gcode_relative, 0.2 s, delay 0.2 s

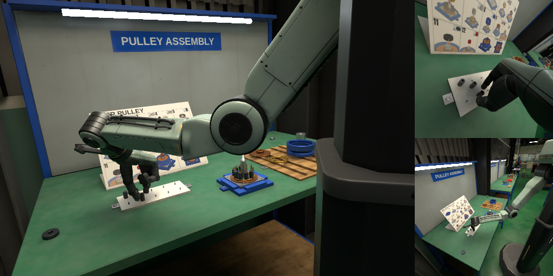R 221 598 29, 4 0 -100, 100 -8 4, 11, tips 19 35 148, 21 78 150, 8 52 89, -13 48 80. Base. Camera -360 150 352, 91 34 -23, 33 -94 -7

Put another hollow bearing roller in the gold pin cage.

G91 G1 X-0.4 Y-0.8 Z-0.3 A0.0 B0.0 C0.0 S3.4
M100 (thumb) 0.0 3.3 -0.8
M100 (index) 1.0 -2.8 0.0
